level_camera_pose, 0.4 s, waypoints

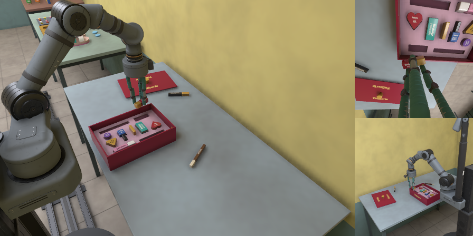R -168 633 915, 1 100 0, -15 0 -99, 35. Base. Camera 755, 0 63 78, 100 0 0
R458658479501600500485500401035 B500500500

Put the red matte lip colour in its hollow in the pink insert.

R459664471500600500457500410031
